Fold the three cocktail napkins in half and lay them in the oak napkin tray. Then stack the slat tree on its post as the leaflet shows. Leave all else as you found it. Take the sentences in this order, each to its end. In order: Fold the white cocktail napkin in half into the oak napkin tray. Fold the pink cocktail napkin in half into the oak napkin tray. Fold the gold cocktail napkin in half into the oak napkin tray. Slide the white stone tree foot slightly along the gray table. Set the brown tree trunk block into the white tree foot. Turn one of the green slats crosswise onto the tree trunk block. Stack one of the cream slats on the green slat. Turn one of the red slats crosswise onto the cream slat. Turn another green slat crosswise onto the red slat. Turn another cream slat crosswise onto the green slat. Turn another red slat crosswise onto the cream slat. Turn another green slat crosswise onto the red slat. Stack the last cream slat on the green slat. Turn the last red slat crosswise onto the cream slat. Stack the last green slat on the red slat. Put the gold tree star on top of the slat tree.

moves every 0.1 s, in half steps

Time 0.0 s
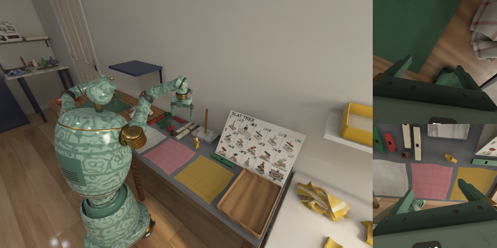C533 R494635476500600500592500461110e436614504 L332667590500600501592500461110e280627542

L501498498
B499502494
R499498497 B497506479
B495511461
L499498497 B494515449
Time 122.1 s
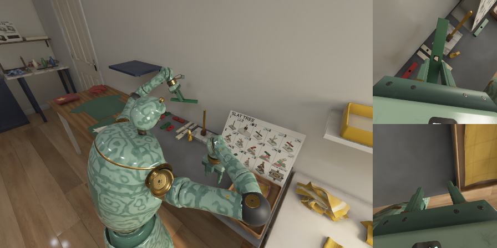C533 R533674390500600500575500434059e549620320 L495631531548587488476500403028e411626527

L567486452501534498500
L569492451501532498500
L573496448500532500500
L573496446500530500500
L574496444501528498500
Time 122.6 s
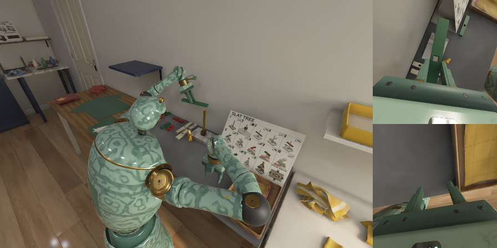C533 R533674390500600500575500434059e549620320 L514630518542587474447499415028e432623523

L571498446501524498500
L560500452499518497500
L546502462499510497500
L529502474501506498500
L517502483
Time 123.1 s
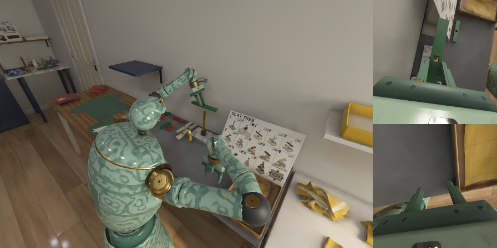C533 R533674390500600500575500434059e549620320 L528630507538587468435500424028e447621516

L507500492
hold
hold
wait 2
L498500499
L499504497
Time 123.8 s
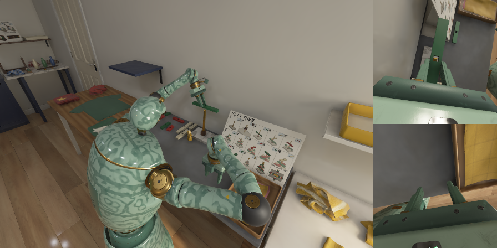C533 R533674390500600500575501434059e549620320 L529631506538587468435500424028e447622516

L499506497
L498508499
L496508499
L496510499
L498510499
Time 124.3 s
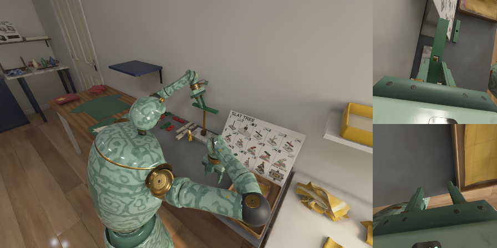C533 R533674390500600500575501434059e549620320 L529633506538587468435500424028e447624517

L498510499
L498508499
L498508499
L500510500
L501510498
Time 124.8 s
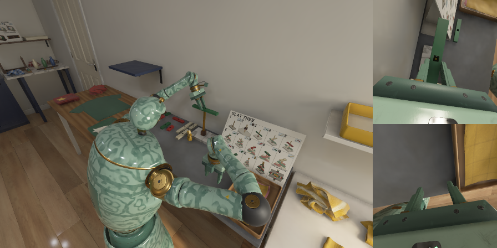C533 R533674390500600500575501434059e549620320 L529636506538587468435500424028e446626518

L499508497
L498506499
L498504499
L498502499
hold
hold
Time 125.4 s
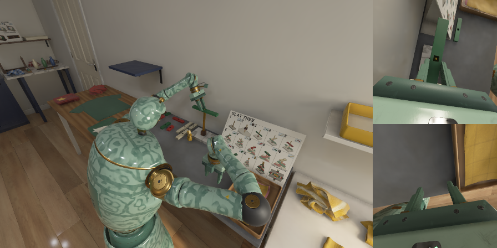C533 R533674390500600500575501434059e549620320 L529638506538587468435500424028e446627518

L498506499
L500514500
L500522500
L499528497
L496532499
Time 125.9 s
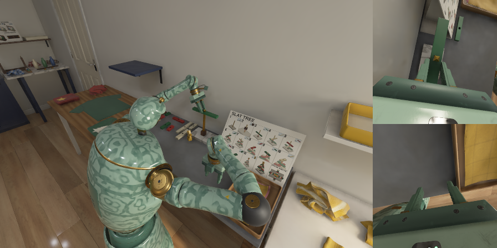C533 R533674390500600500575501434059e549620320 L529643506538587468435500424028e445630519

L498532499
L498532499
L498532499
L498532499
L498530499e494516504
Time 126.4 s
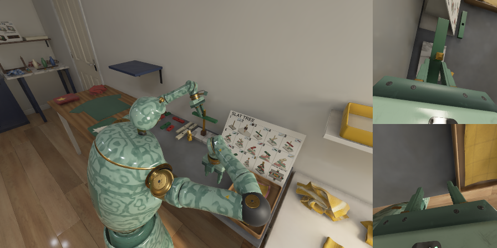C533 R533674390500600500575501434059e549620320 L529652506538587468435500424028e443636520

L499532497e494514504
L498532499
L498534499
L500532500
L498532499
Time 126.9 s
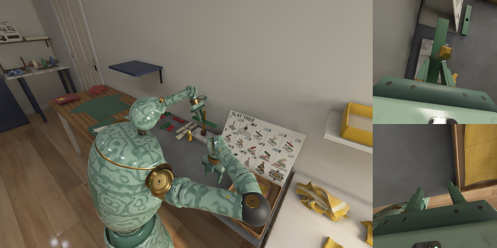C533 R533674390500600500575501434059e549620320 L529661506538587468435500424028e441641521

L498532499
L498532499
L498530499
L498532499
L498532499
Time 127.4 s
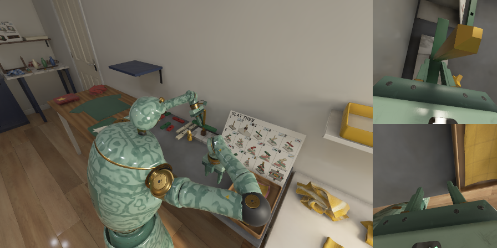C533 R533674390500600500575501434059e549620320 L529670506538587468435500424028e440647521

L498532499
L499528497
L498524499
L498518499
L498514499
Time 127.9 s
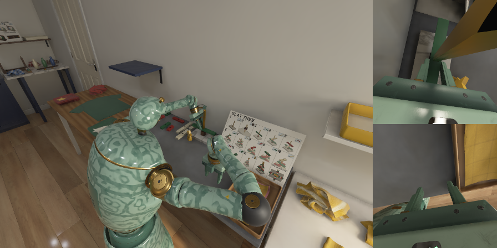C533 R533674390500600500575501434059e549620320 L529677506538587468435500424028e439651521

L499508497
L501502498
hold
L498500499
hold
L498500499500502500515
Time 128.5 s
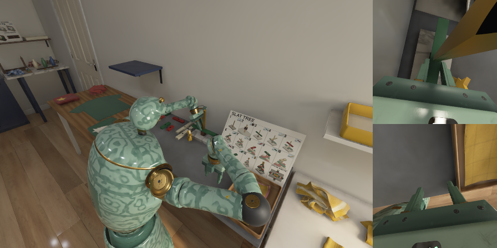C533 R533674390500600500575501434059e549620320 L529678506538587468435500424028e438652521

hold
hold
hold
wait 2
L488486508
L475472521500498500500
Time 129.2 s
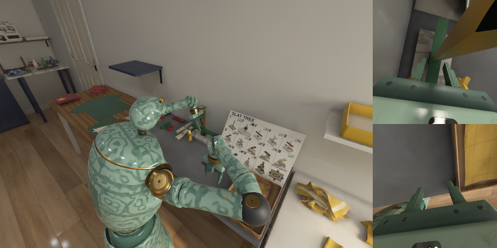C533 R533674390500600500575501434059e549620320 L528678506538587467434500425043e438651521

L456466539500496500500
L442470547500494500500
L441482544499484502500
L451492535499472502497
L461498526500466500500
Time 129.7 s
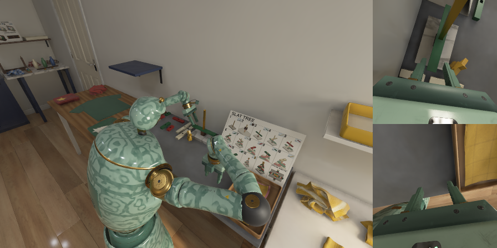C533 R533674390500600500575501434059e549620320 L515672517541587472444500417040e425648526

L468498522500466500500
L472498517500466500500
L475498514500466500500
L479498511500466500500
L479500511499466502500
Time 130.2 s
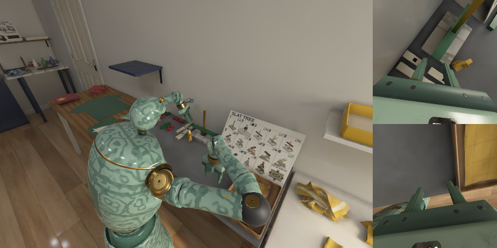C533 R533674390500600500575501434059e549620320 L508672522548587487473500404040e413647528

L479500511499466502500
L481498512500466500500
L481498512500468500500
L481498512500468500497
L481500510500466500500
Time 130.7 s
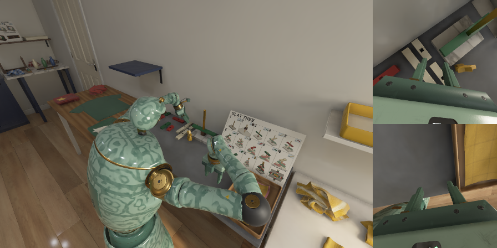C533 R533674390500600500575501434059e549620320 L503672525550587502504500400038e407646528

L481502512500466500500
L481504512500466500500
L481506510500466500500
L482508508500466500500
L484510509502466501500
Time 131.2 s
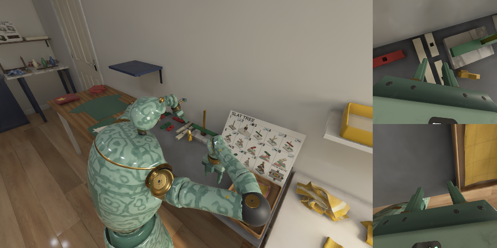C533 R533674390500600500575501434059e549620320 L498673528547587517535499406037e403644528

L486512510501466503500
L486512508499466502500
L487514506500466500500
L489518507500466500500
L490524505500466500500
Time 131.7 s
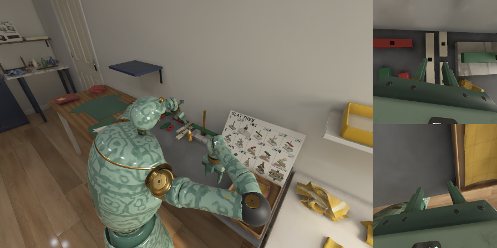C533 R533674390500600500575500434059e549620320 L495677530539587531563500422037e404644528

L492530504500470500500
L492526504502478501500
L495520502502484501500
hold
hold
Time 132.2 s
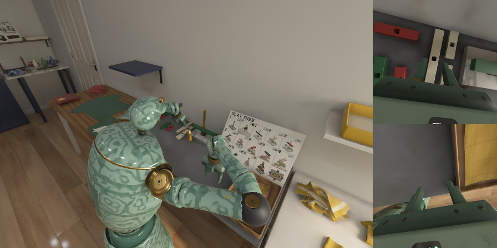C533 R533674390500600500575500434059e549620320 L494683531532587538576500435037e407646528

hold
L500506500
L501514503
L502524505
L502528505
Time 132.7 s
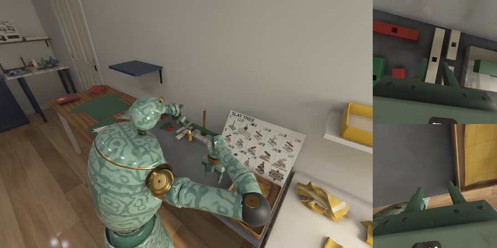C533 R533674390500600500575501434059e549620320 L494687532532587538576500435037e407647528

L501528503498500499500
L499524502
L498520499
L498516499
L498512499
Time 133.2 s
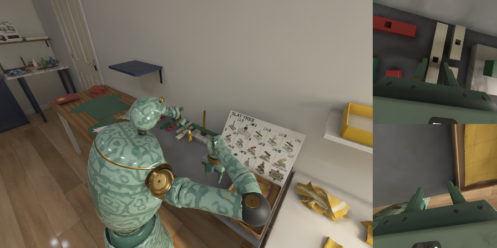C533 R533674390500600500575501434059e549620320 L495693532532587537576499435037e406650527

L498506499
L500502500
hold
hold
hold
L498498499500500500495
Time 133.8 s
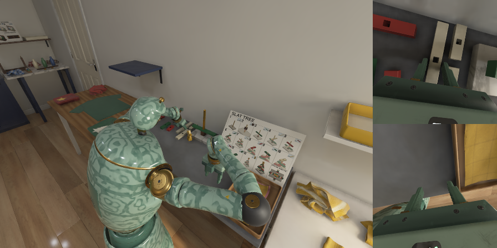C533 R533674390500600500575501434059e549620320 L495694532532587537576500435037e406650527

hold
L498498499500500500495
hold
L500498500500500500495
hold
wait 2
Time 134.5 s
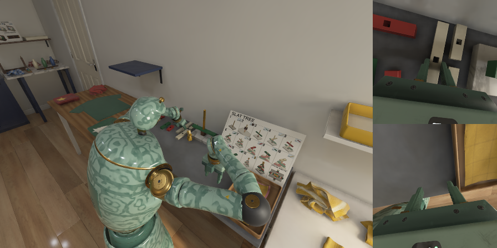C533 R533674390500600500575501434059e549620320 L495694532532587537576500435028e406650527

L499480497
L498456495
L498430495
L500414496
L506406489
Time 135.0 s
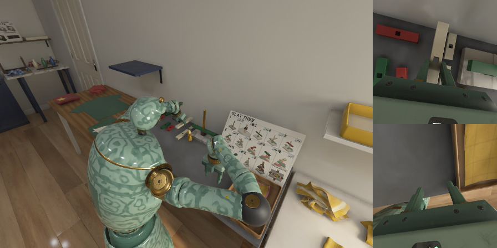C533 R533674390500600500575500434059e549620320 L494678531533587537576499435028e407645528

L515408482502500501500
L524410477
L529414473
L535416470
L538418467
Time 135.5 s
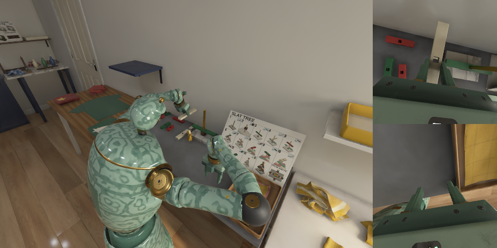C533 R533674390500600500575500434059e549620320 L502656524532587538576500435028e418633528

L539420463
L542422462503502499500
L544422463
L546424464
L553436460
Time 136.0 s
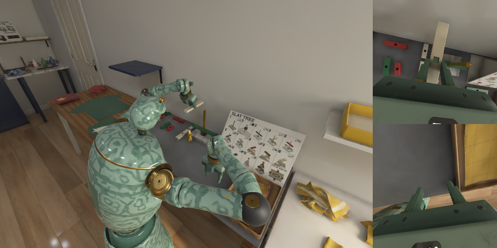C533 R533674390500600500575500434059e549620320 L513635515532587538576501434028e433617522

L559452456
L554472458
L542490467
L528498476
L518500485
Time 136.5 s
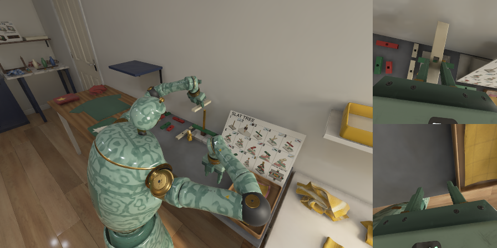C533 R533674390500600500575500434059e549620320 L525631506533586538575501434028e446611513

L510498491
hold
hold
hold
L501500498
L504502495
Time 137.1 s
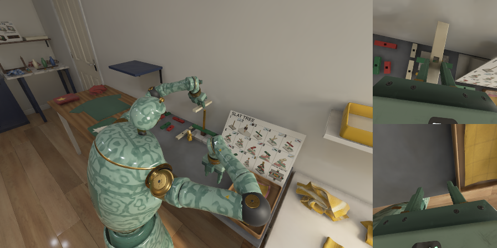C533 R533674390500600500575501434059e549620320 L526631505533586538575500434028e447611512

L507502492498502499500
L509502488
L509502488
L511504489
L507502492
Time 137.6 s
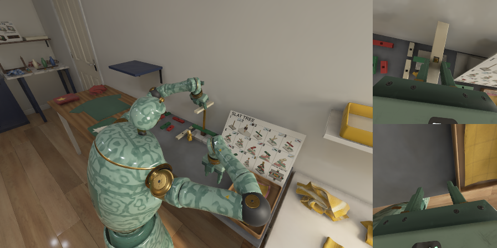C533 R533674390500600500575501434059e549620320 L529632503533587537575500434028e449611511

L504500495
L501498496498500499500
hold
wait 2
L497500501502500501500
L497502501
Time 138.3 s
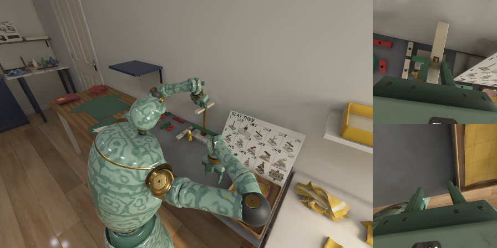C533 R533674390500600500575501434059e549620320 L530632502533587537575499434028e450611511

L500506500501498503500
L500508500
L499508497
L498508499
L498508499
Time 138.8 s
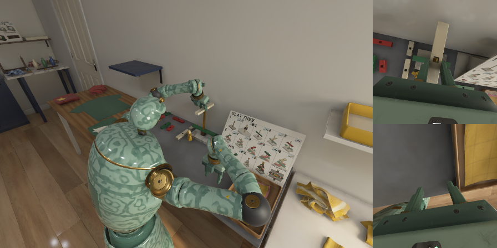C533 R533674390500600500575501434059e549620320 L530635502532587538575501434028e451612511

L498510499
L498510499
L498508499
L498508499
L498508499
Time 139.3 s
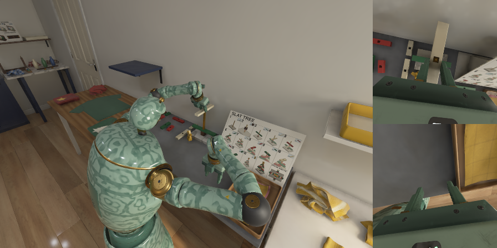C533 R533674390500600500575501434059e549620320 L530637502532587537575501434028e450613512

hold
hold
hold
L498506499
L498514499
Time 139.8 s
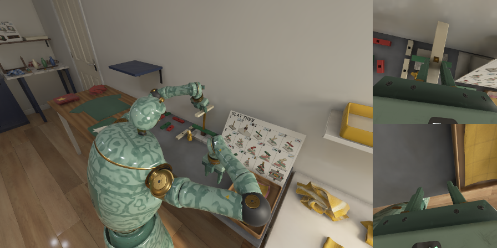C533 R533674390500600500575501434059e549620320 L530639502532587537575501434028e450614512

L500522500e502524507
L498528499e502524507
L498534499
L498532499
L498532499
